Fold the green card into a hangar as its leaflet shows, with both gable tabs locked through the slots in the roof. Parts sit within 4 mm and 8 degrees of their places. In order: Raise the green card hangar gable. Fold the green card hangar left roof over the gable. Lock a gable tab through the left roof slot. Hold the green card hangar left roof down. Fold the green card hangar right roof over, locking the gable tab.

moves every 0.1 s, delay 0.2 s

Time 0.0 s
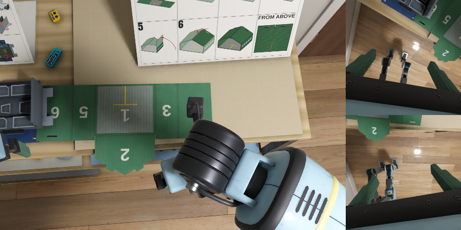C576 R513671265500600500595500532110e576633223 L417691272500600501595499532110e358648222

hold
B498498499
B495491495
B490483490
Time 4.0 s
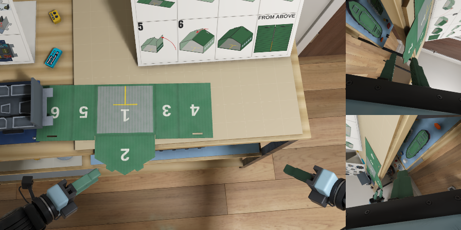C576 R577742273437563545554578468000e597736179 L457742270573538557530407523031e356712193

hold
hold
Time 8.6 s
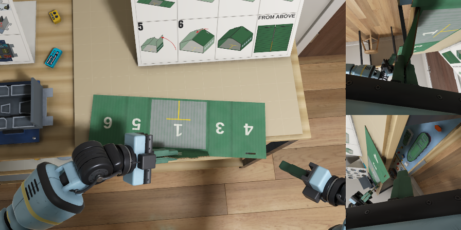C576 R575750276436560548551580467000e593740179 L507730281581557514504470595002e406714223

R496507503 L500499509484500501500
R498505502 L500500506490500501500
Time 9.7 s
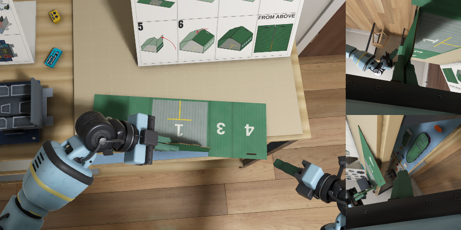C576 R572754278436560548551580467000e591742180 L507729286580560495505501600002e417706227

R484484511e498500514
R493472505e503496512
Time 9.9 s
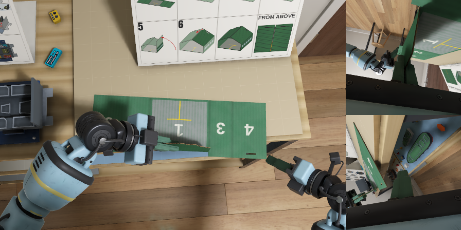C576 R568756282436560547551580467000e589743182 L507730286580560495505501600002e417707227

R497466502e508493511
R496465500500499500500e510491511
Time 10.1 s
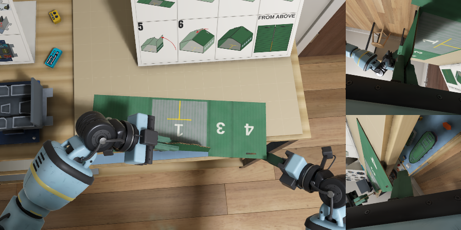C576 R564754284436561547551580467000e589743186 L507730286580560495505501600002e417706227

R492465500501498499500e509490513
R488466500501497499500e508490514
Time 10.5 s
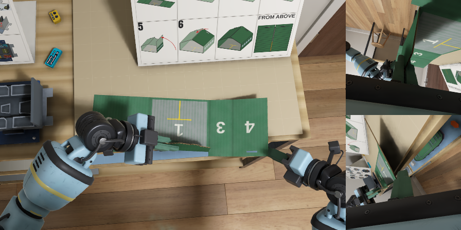C576 R562739285436561547552579468000e593739190 L507730286580560496505501600002e417706227

R478473502501498498500e504491518
R475475504502497498500
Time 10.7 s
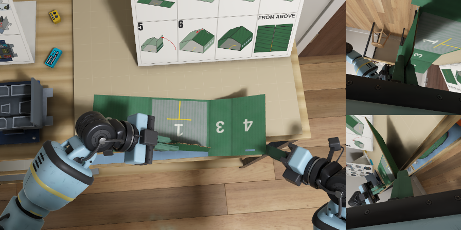C576 R558732285436561546553579470000e594737194 L507730286580560496504501600002e417707227

R472479507502497499500
R471483509501498499500
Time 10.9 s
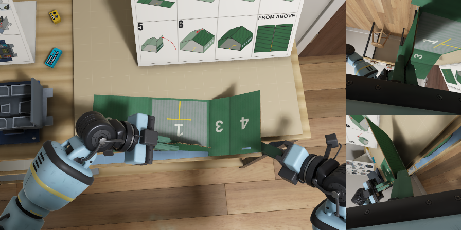C576 R554725286436562546555578471000e595735198 L507730286580560496504501600002e417707227

R469486509501498499500
R467489509502497499500e492495524
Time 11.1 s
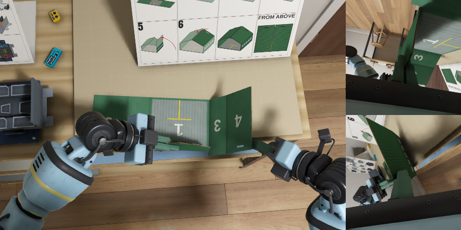C576 R548721287436562545557578474000e596733202 L507730286580560496504501600002e417706227

R466493509502497499500e488498524
R466497509501497499500e487499522
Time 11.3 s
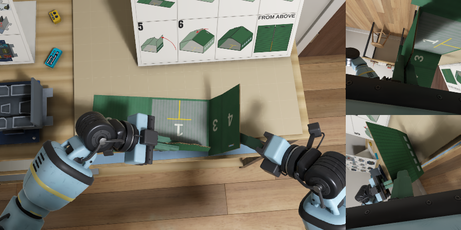C576 R541718289436562544558578475000e596731207 L507730286580560496504501600002e417706227

R466501507501497499500e486500519
R467503505502497498500e486502516
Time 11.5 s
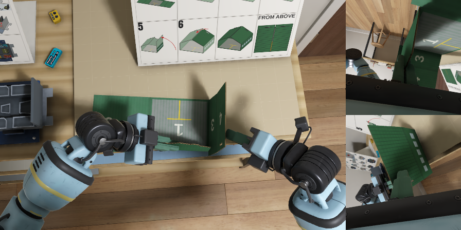C576 R534716291435562544559577478000e593730213 L507730286580560496504501600002e417707227

R471505503502498498500e487504512
R477505501501498499500
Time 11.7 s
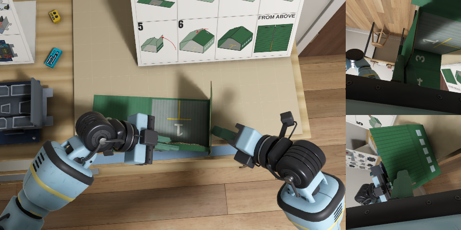C576 R526716293435563543561577479000e590730217 L507730286580560496504501600002e417706227

R487504500
hold
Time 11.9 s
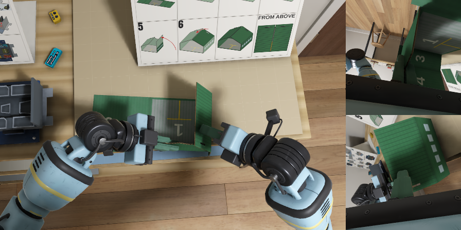C576 R520717294435563542562576482000e587731220 L507730286580560496505501600002e417707227

hold
hold
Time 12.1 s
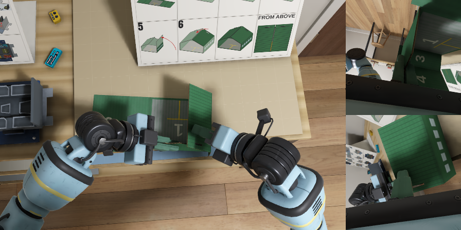C576 R517718294435564542563576482000e586731221 L507730286580560496505501600002e417707227

R496502500
R493504501
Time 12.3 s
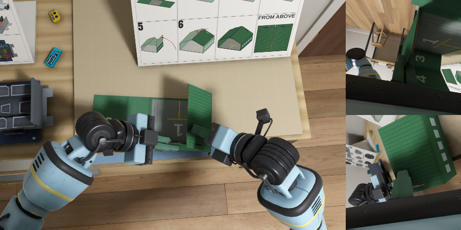C576 R516718294435563542563576482000e586731221 L507730286580560496504501600002e417707227

R492505501
R493506500
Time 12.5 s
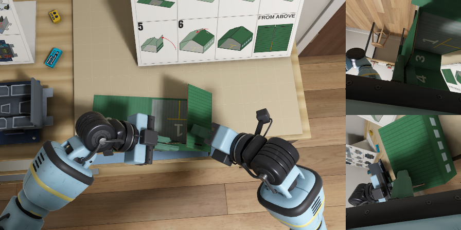C576 R516718294435563542563576482000e586731221 L507730286580560496504501600002e417707227

R494507500
R494506500
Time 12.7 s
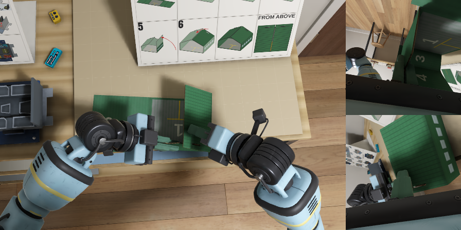C576 R514719294435563542563576482000e585732222 L507730286580560496504501600002e417707227

hold
hold
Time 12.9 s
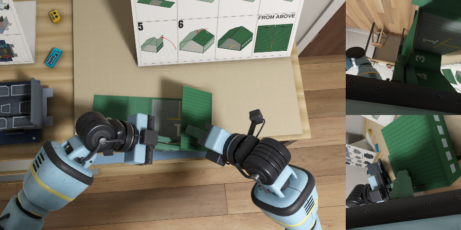C576 R513721294435563542563576482000e584733221 L507730286580560496504501600002e417707227

R498502500
hold
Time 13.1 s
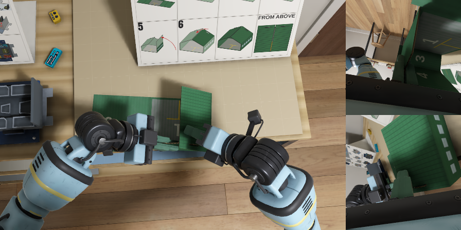C576 R512721294435563542563576482000e584733221 L507730286580560496505501600002e417707227

R499500500
R502494502500498500500 L500498500498498501500
R504488506501496500500 L497497501497495501500
R499492514501493499500 L491499503498490501500
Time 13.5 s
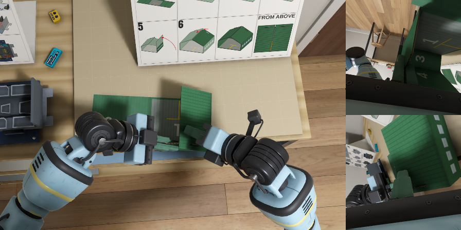C576 R513721294435564542563576483000e584733221 L507730286580560496504501600002e416707227

R490500520501490497500e486491522 L487501503499485501500
R484505522501489497500e481493523 L485502503500483501500
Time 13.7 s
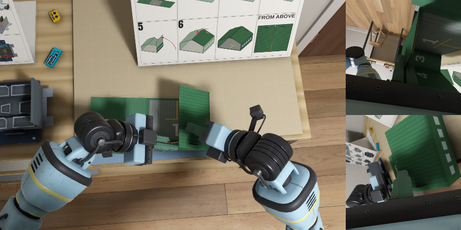C576 R513718296434563540564576486000e584731223 L506729286580560499499503600002e416706227

R483506519501490497500 L487502502500486500500
R488509511 L493502500500492500500
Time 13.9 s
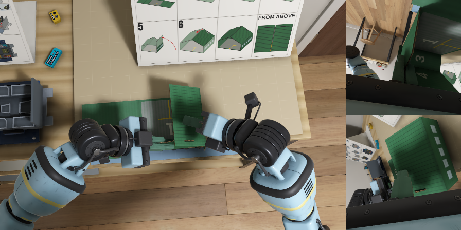C576 R510719301432565534566574491000e582729228 L503730287579561508487503599002e410708226

R492510503 L498502499501497501500
R496508499500500500500
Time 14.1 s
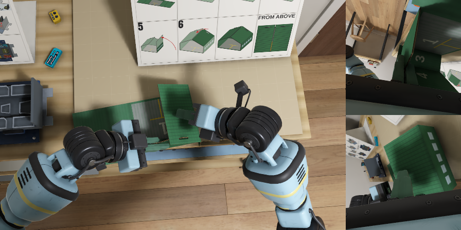C576 R507720304431566530568573496000e578728232 L500730287578560516478503598002e405710225

hold
hold
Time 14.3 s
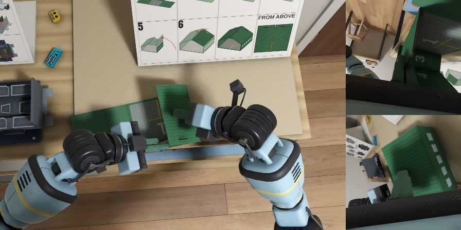C576 R505723304431566530568573497000e577728233 L500730287578560517477502597002e404711224

R499502500
R498504500 L500500501499499500518
R498504500
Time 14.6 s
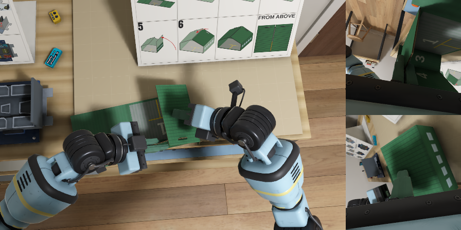C576 R505723304431566530568573497000e576728233 L500730287578560517477502597002e403711224

L500500500500500501500
hold
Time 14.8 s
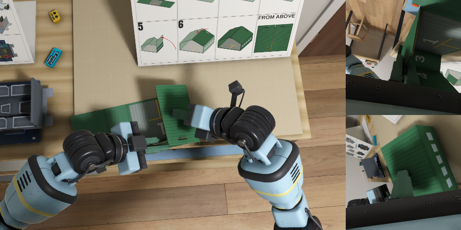C576 R505723304431566530568573497000e576729232 L500730287578560517477502597014e403711224

L500500500500500500500
R499503500
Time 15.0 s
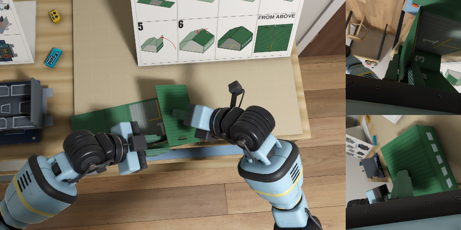C576 R505723304431566530568573497000e576729232 L500730287578561517477502597020e404711224

L498499500
L490493498
L481485496
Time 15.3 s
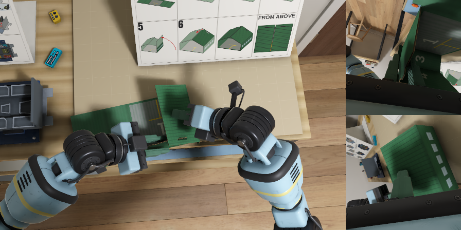C576 R505723304431566530568573497000e576729232 L500730287578561517477502597020e404711224

L474480495
L471479493501501501480
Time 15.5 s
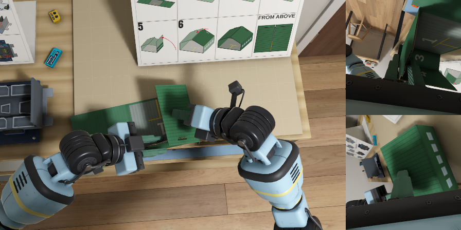C576 R505723304431566530568573497000e576729232 L498728286578561518477502597020e402711224

L469488487505502502500
L468498481510503504500
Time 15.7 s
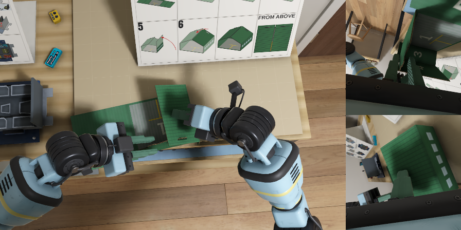C576 R505723304431566530568573497000e576729232 L492724285577561518477501597020e397709223

L469507477514503506500
L471510477516504506500
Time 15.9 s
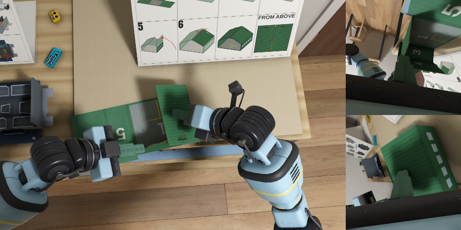C576 R505723304431566530568573497000e576729232 L485722282577561520478496597000e390709221

L471512477516504507500
L471513479517504507500
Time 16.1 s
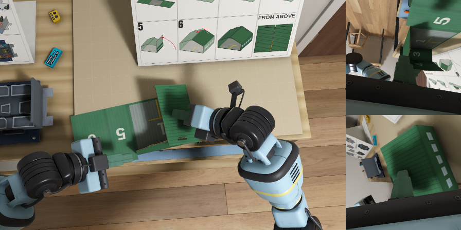C576 R505723304431566530568573497000e576729232 L478723277574562525481483597000e382710217

L471515482517504507500
L470518485516505506500
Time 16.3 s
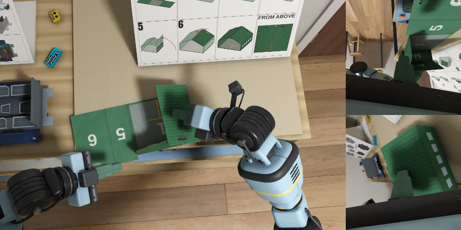C576 R505723304431566530568573497000e576729232 L472726272572562531485470594000e374712212

L470521490516505506500
L470524494516504507500
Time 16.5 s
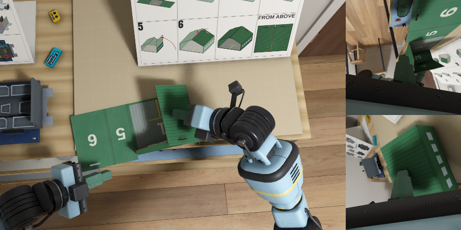C576 R505723304431566530568573497000e576729232 L465729268570561537489457590000e368713205

L470527498516504507500
L469529502517504507500
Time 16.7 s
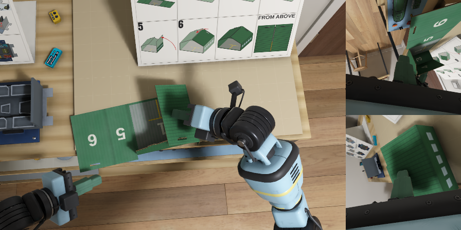C576 R505723304431566530568573497000e576729232 L459734267568560543494446584000e362714199

L469530504517504506500
L469530505516504506500
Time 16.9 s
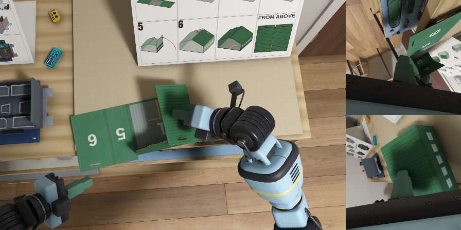C576 R505723304431566530568573497000e576729232 L452740266566557548500436577000e358716192

L473527504514503506500
L478521503512502505500
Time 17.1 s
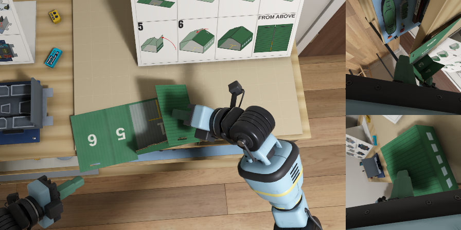C576 R505723304431566530568573497000e576729232 L445746267565554553505427568000e354717186

L488512502
L496505501502500501500
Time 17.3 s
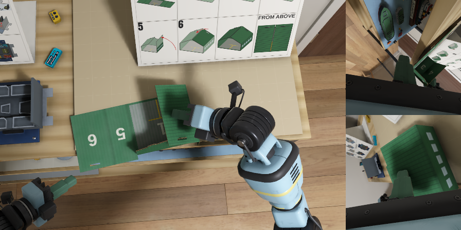C576 R505723304431566530568573497000e576729232 L440751268564551557510421560000e352717182

hold
hold
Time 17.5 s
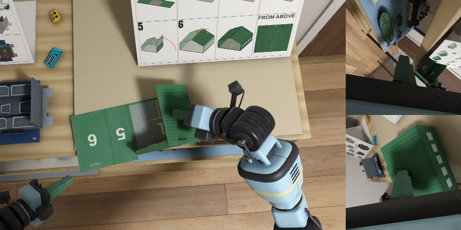C576 R505723304431566530568573497000e576729232 L438754269564550559511419557000e351717180

hold
hold
L507498509
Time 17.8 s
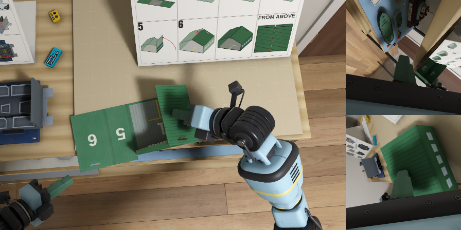C576 R505723304431566530568573497000e576729232 L438754269564550559511418557000e351717179

L514497517499501500500e510500521
L519496522
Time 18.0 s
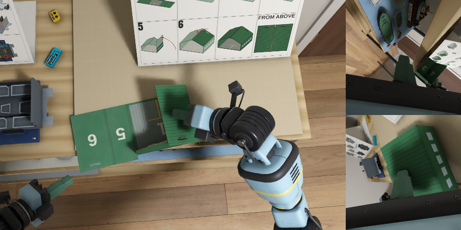C576 R505723304431566530568573497000e576729232 L438754269564550559511418557000e351717179

L520495520
L514487513
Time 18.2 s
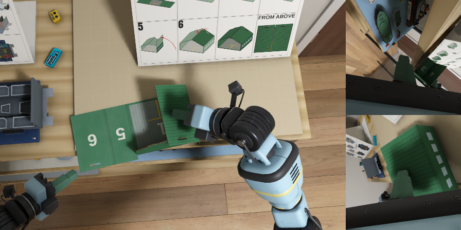C576 R505723304431566530568573497000e576729232 L442753273564550558512419557000e353718184

L505479506501500501500
L502474502502501501500
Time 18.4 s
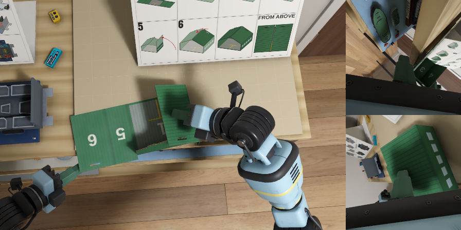C576 R505723304431566530568573497000e576729232 L446751277564550558512419557000e357719189

L503473501502502502500
L506470502502503504500
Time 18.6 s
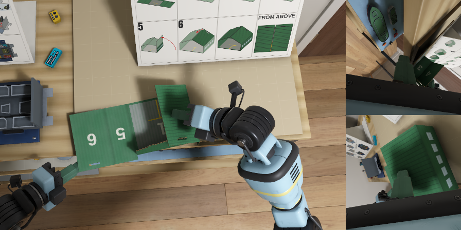C576 R505723304431566530568573497000e576729232 L447746278564550558512418557000e358718190

L509467503504505505500
L514466504505506506500
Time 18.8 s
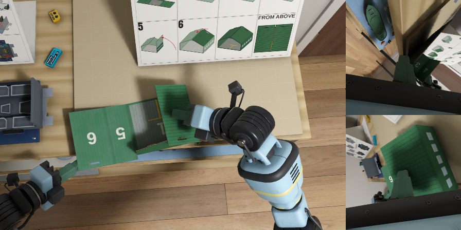C576 R505723304431566530568573497000e576729232 L448740278564551558515418555000e357716192

L517468505505507506500e506481521
L521471506505507507500e509481523
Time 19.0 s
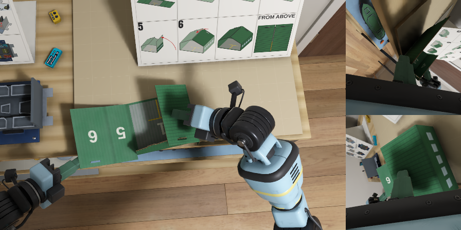C576 R505723304431566530568573497000e576729232 L450733279564551557521417551000e357712195

L524473507506507507500e513483524
L527477507506507507500
